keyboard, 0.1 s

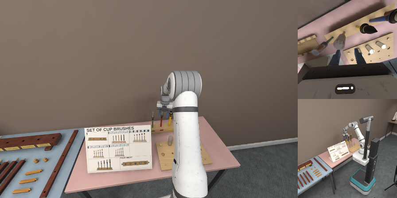R 114 599 653, 0 100 -1, 98 0 -17, 45. Base. Camera 819, 0 56 83, 100 0 0

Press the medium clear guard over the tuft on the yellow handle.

> d18 f9 s15
